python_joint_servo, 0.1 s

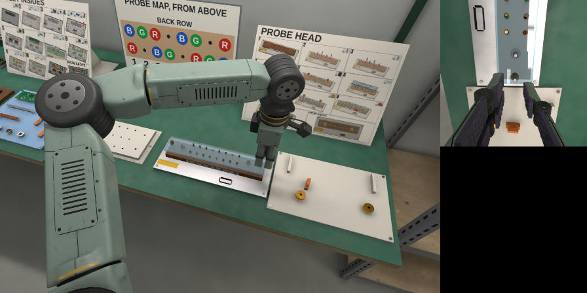R joints -41 108 87 106 72 88 25, 692 -113 92, 1 0 -100, 100 1 1, 26. Torso joints 586. Base. Camera 280 -122 621, 60 20 -77, 30 -95 -1
arm.servo_j([-0.718, 1.883, 1.512, 1.843, 1.258, 1.538, 0.428])
arm.gripper.move(0.026)
torso.move(0.586)
base.move(0.000, 0.000, 0.000)

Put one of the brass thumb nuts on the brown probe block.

arm.servo_j([-0.648, 1.910, 1.505, 1.841, 1.230, 1.537, 0.306])
arm.gripper.move(0.040)
